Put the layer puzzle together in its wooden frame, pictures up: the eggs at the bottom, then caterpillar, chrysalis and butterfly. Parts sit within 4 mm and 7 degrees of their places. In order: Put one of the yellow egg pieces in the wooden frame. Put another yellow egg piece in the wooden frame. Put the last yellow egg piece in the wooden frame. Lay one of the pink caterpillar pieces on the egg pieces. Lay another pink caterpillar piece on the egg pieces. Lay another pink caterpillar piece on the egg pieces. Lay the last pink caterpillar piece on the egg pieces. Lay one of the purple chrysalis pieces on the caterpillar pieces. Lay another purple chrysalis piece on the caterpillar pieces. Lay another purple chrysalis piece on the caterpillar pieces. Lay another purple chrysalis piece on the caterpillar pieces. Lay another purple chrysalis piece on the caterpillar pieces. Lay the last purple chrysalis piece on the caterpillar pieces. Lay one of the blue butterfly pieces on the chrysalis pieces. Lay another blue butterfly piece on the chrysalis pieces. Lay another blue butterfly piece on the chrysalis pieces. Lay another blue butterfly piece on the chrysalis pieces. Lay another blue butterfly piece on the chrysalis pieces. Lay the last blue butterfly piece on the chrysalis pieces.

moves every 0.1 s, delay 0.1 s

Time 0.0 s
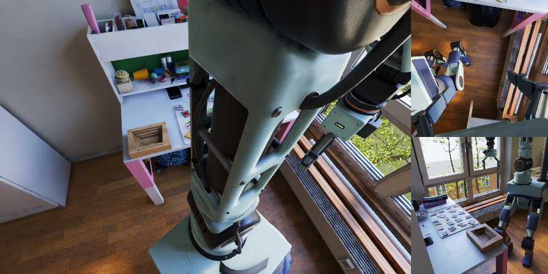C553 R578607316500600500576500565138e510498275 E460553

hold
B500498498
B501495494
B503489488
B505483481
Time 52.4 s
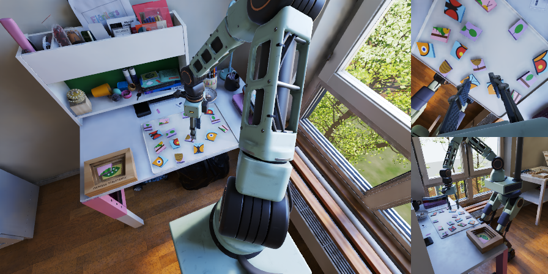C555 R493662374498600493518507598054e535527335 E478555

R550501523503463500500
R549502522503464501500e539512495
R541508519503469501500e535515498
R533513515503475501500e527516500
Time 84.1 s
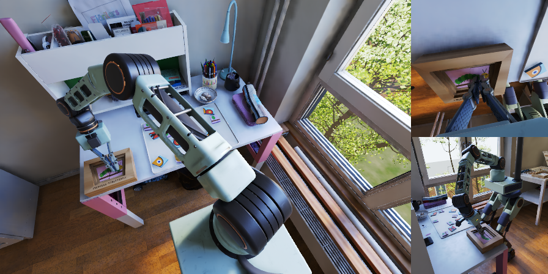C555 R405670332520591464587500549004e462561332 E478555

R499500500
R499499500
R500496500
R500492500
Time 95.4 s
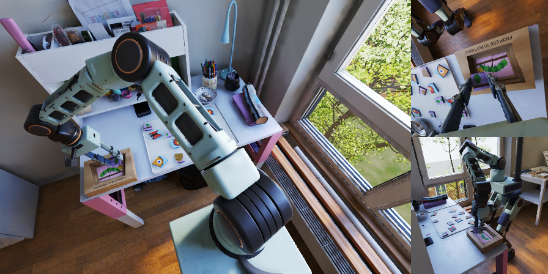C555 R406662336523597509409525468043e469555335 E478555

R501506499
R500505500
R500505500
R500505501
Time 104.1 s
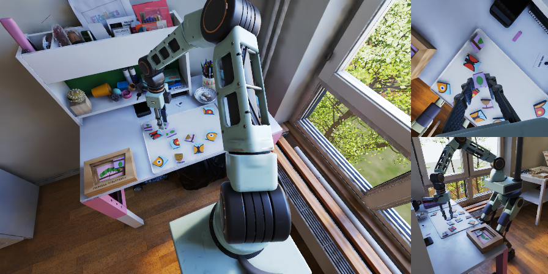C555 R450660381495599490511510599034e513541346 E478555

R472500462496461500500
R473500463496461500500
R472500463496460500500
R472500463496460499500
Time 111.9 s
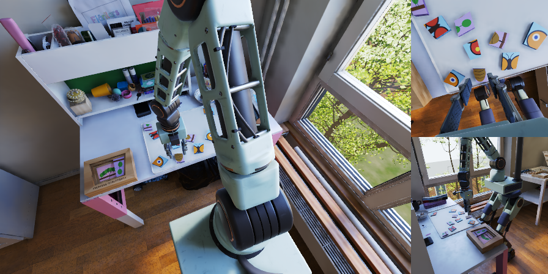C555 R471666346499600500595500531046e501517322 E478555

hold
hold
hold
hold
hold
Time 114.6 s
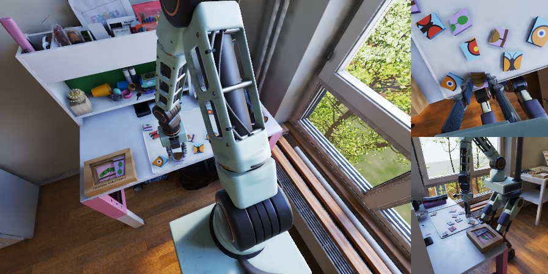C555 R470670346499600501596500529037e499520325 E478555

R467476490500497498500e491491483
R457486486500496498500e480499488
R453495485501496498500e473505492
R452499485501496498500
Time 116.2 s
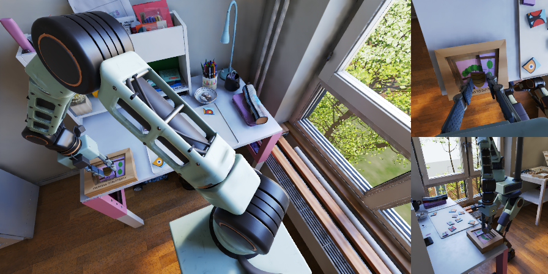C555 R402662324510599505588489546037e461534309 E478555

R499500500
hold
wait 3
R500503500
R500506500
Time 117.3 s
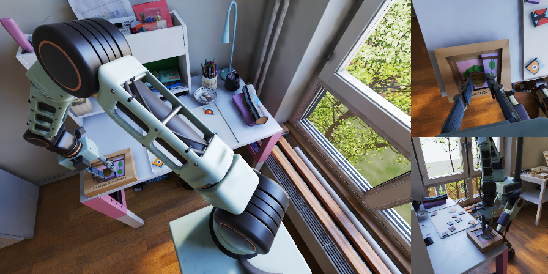C555 R402665324510599505588489547037e459537310 E478555

R500505500e500503504
R500506500
R501506500
R500504500
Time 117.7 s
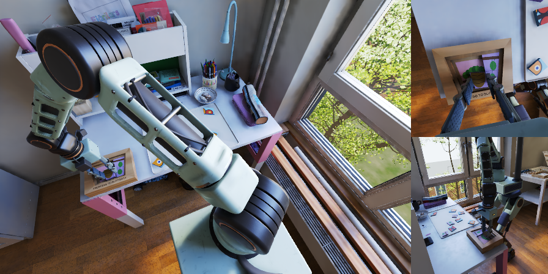C555 R402668324510599505588489547037e459538311 E478555

R501502500
R502501500
hold
R501500500500500500510
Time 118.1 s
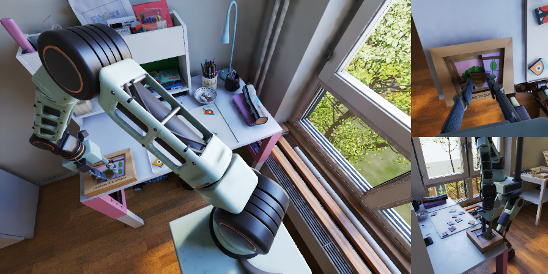C555 R402669324510599505588489547037e458539311 E478555

R500499500500499500505
hold
R500500500
hold
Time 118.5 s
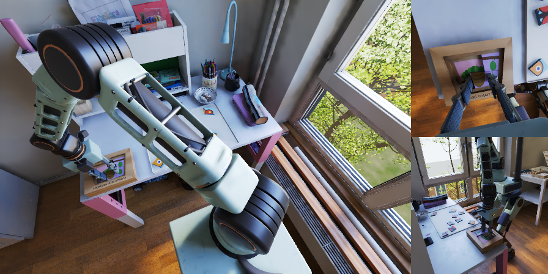C555 R402669324510599505587489548042e459539311 E478555

R501500500
R502500501
R501500501
R500500500
hold
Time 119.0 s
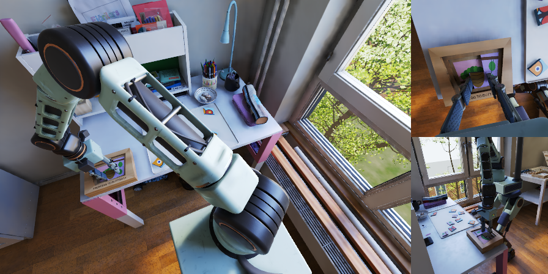C555 R403669324510599505587489548042e459538311 E478555

hold
hold
R500492500500500500512
R500484500
R500482500
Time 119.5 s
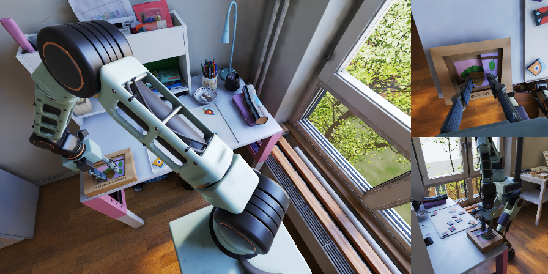C555 R403668324510599505587489548043e459538311 E478555

R501488502500501500500
R507494507
R514498514500501501500
R523500525499502501500
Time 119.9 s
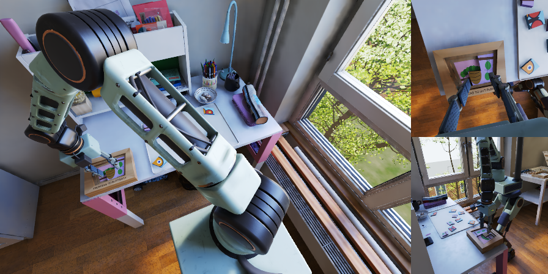C555 R405662326510599505588489547054e462534310 E478555

R530500533499503502500
R535500537499503502500
R536499537499503502500
R537500538499503502500
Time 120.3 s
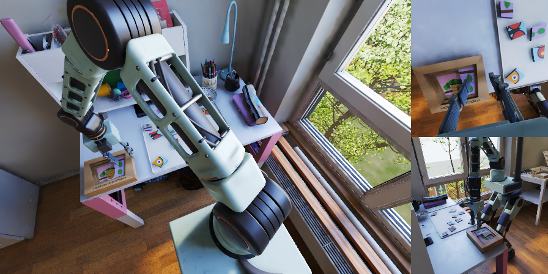C555 R418662340507600504590492543054e471530317 E478555

R537500538499503501500
R537500539499503501500e528499520
R536501538499504502500e529500520
R536500538499504502500e528501518
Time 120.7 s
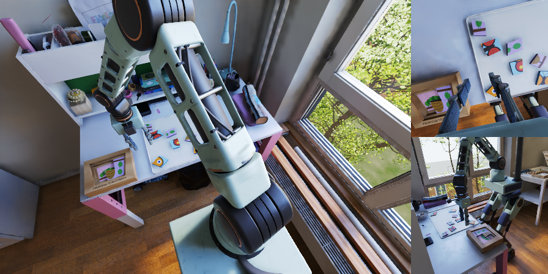C555 R434662357504600502592495539054e483528325 E478555

R536500539500503502500e527502517
R537500539500503502500
R535500536499503501500
R528500530499502501500
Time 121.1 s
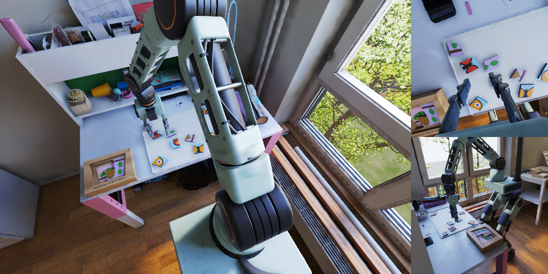C555 R450662374501600501594499534054e495529332 E478555

R520500522500502501500
R512501512
R505503505
R501509502
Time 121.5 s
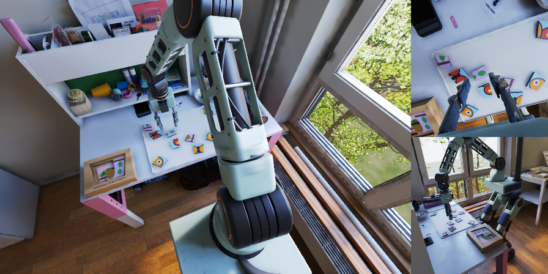C555 R458662382500600500595500532054e502531336 E478555

R500513500
R499513500
R500509500
R501505500
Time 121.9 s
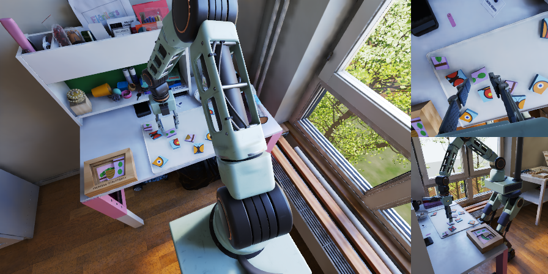C555 R458667382500600500595500532054e501533338 E478555

hold
hold
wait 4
R499504500
R499510500
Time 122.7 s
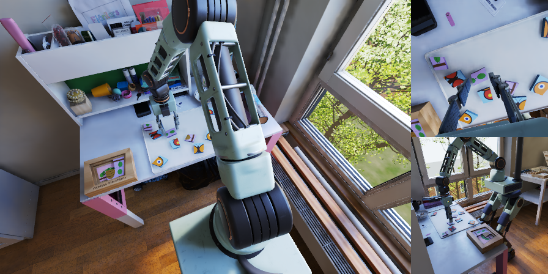C555 R458668382500600500595500532054e500534339 E478555

R500514500501500501500
R500514499
R500510499
R500506500
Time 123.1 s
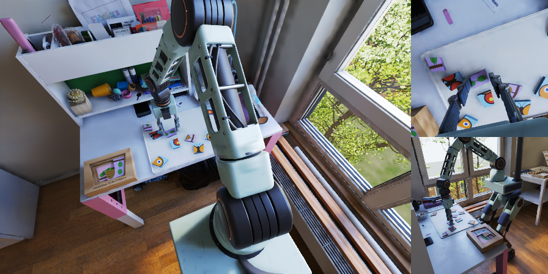C555 R458673382499600501595500532054e499537340 E478555

hold
R500501500
R500500500500501500492
hold
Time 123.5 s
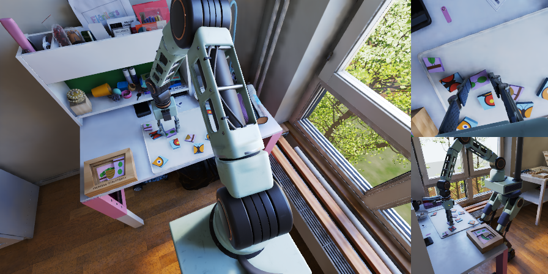C555 R458675382499600501595500532054e499537341 E478555

R500500500500500500500
hold
hold
R500500500500500500497
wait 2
R500493499
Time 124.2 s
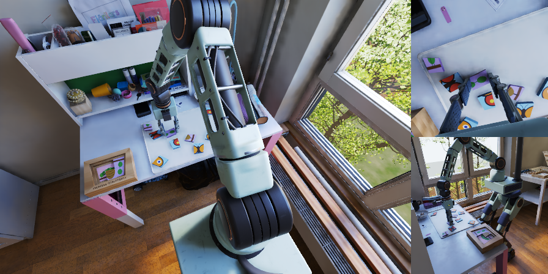C555 R458675382499600501595500532048e499537341 E478555

R498484498500501500500
R492473493501506499500
R484467486501511498500
R474472477501518497500
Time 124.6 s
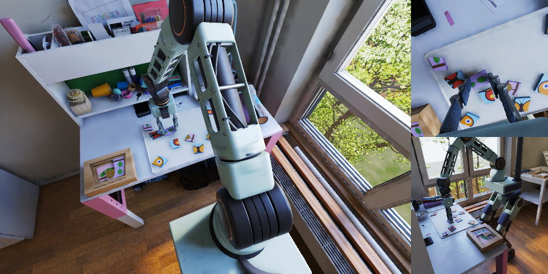C555 R456668380500600501596500528048e498533337 E478555

R468485470501523496500
R462494466502526496500e465496477
R460498464502527495500
R460500465501527495500
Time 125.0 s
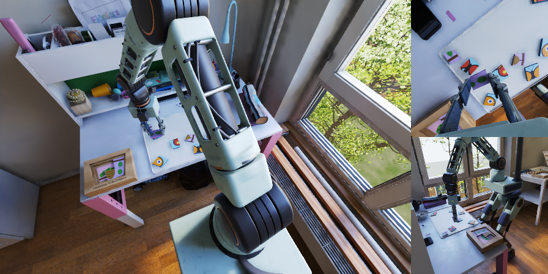C555 R445660370505600503600495501048e486527326 E478555

R459501463500528495500
R462500464500528496500
R461500464499528496500
R459500463499528496500
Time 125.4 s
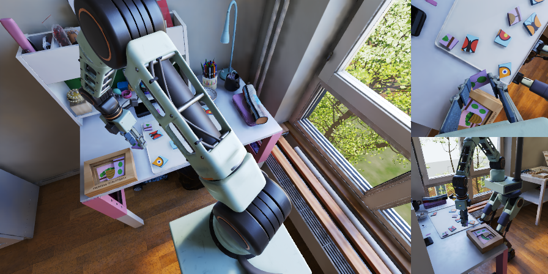C555 R426660353513599500589488456048e471531317 E478555

R460500464499527496500
R461500464498527496500
R461501464497527497500
R463503467497525497500
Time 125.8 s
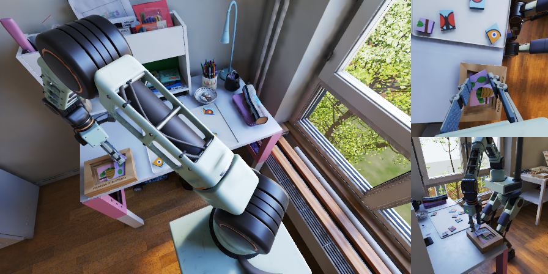C555 R408660336518598491562481424048e458539310 E478555

R468504471498523498500
R476504479498517499500
R485501486498510499500
R493500494499505500500
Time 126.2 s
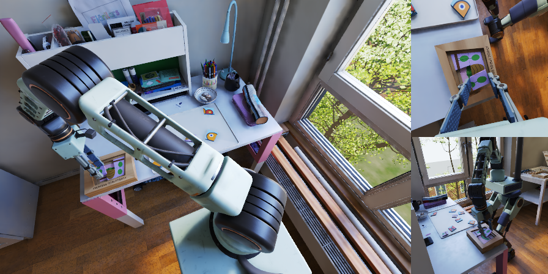C555 R394661324517597481534477409048e450547306 E478555

hold
hold
hold
hold
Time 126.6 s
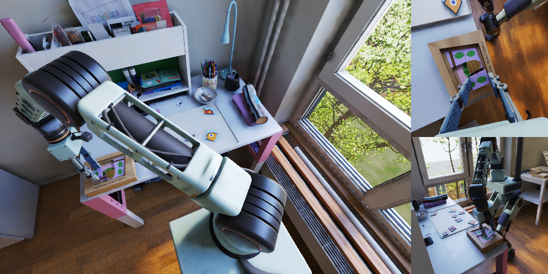C555 R393661322516597480530476408048e450548305 E478555

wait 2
R501503500
R501506500
R501508500
R501507500500499499500e499506504
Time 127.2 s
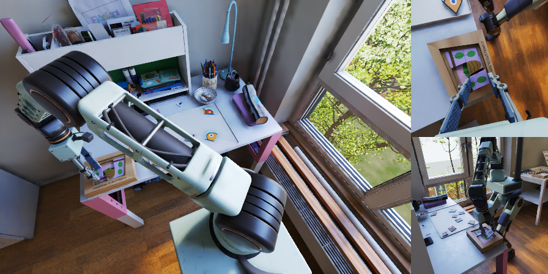C555 R393662322516597480530476408048e449548306 E478555

R500506500
R500504500500500500500
R500503500
R500503500
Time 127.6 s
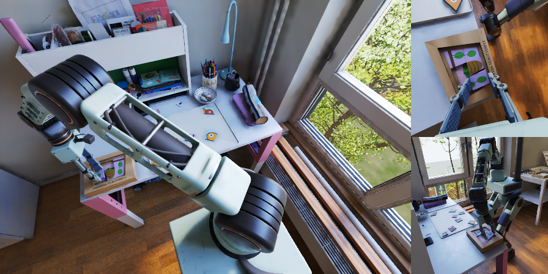C555 R393665322517596480530475408048e449550307 E478555

R499503500
hold
R499501499500500501500
R500501500500500502500
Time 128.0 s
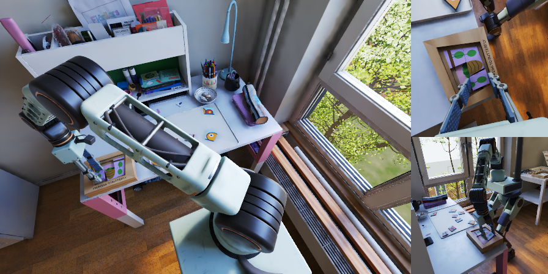C555 R393666322517596480530475408048e449551307 E478555

R501502501499500504500
R502503501498501505500
R503504501498501505500
R502504500498501505500
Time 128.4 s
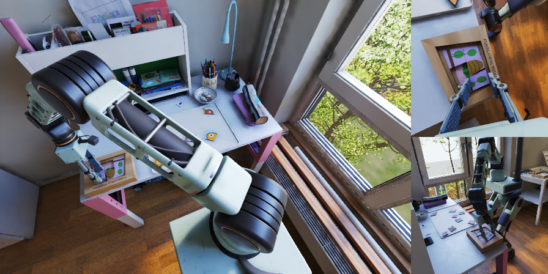C555 R393667322513597479531476408048e451548308 E478555

hold
R500501500500500501505
hold
hold
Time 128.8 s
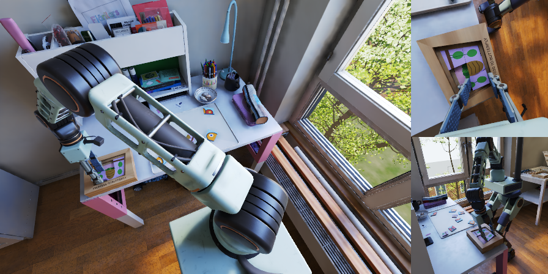C555 R394668322507597477531476408050e453547310 E478555

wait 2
R500500499
R501500498
hold
R500500500
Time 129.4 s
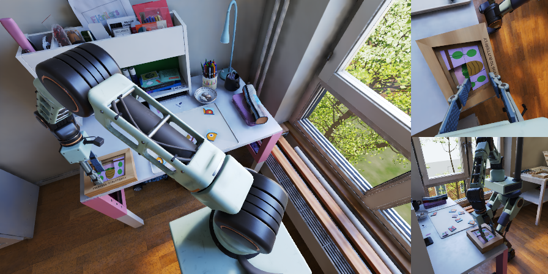C555 R394668322507597477531476408054e453547310 E478555

hold
hold
hold
R500491500500500501492
R500483501
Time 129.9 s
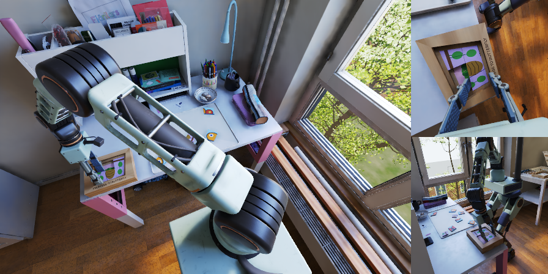C555 R394668322507597477531476408054e453547310 E478555

R502484505500497500500
R506491511501492500500
R512495524502484501500
R518498535503477501500
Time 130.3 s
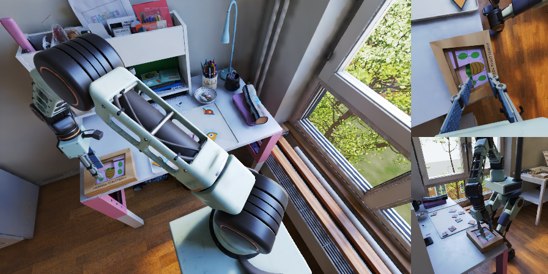C555 R396662325508597479539477411046e455543310 E478555

R522501545504472502500
R524501549504468503500
R525500550503467503500
R526500551503467504500
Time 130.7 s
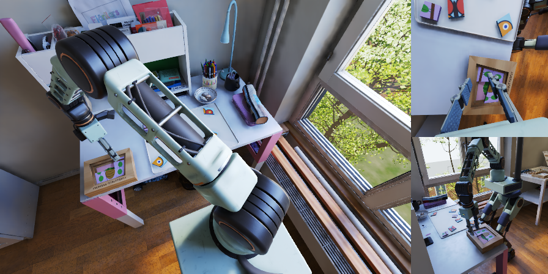C555 R404662342511599487570483431046e459543316 E478555

R525500550503468505500
R524500550503467505500
R524500551502466505500
R524500549501468505500
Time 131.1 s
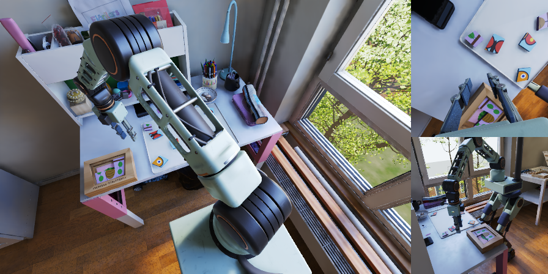C555 R415662365509600497596491473046e468542325 E478555

R523500547500469505500e529507528
R521502544500471504500e528511527
R516508532500479503500
R510513520500486502500
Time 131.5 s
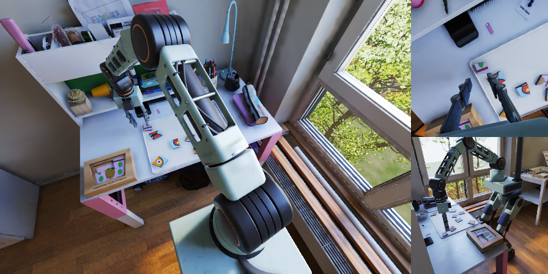C555 R425662385502600500598498518046e480545337 E478555

R504513510500493502500
R501511504
R499505500501500500500
R500502499
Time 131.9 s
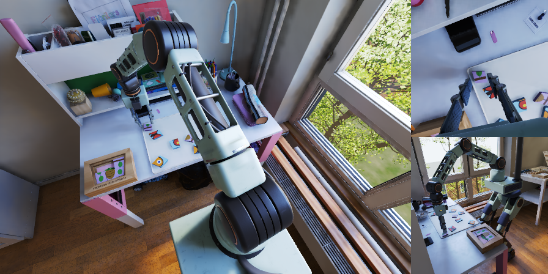C555 R427668391500600500595500531046e483550341 E478555

hold
hold
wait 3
R500504500
R500509499
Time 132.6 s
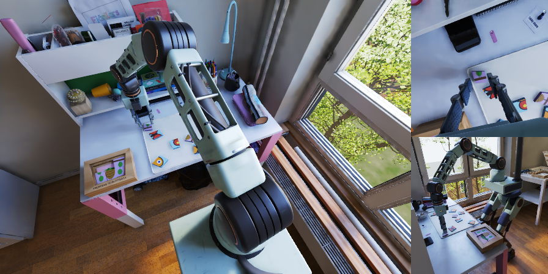C555 R428668391500600500595500531046e483550341 E478555

R500514499
R500514499501500501500
R501511500
R501506500
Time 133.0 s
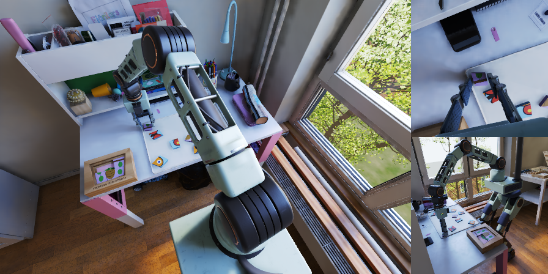C555 R428674390499600501595500531046e482552342 E478555

hold
hold
R500501500500500500488
hold
hold
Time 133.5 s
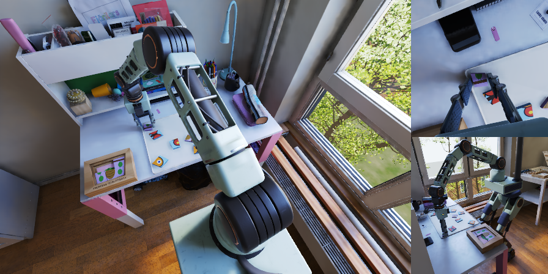C555 R428674390499600501595501531046e482553342 E478555

hold
hold
R501501499500500499496
hold
hold
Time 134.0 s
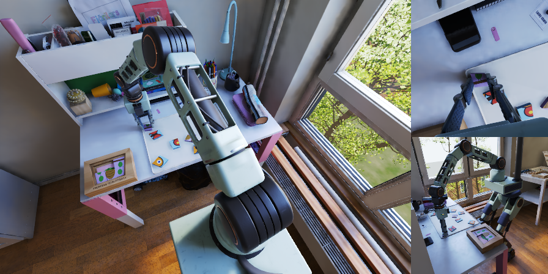C555 R428674390499600501595500531036e482552342 E478555

R500502500
hold
R500500500
R500494500
R499485499499498500500
R497472495500491500500
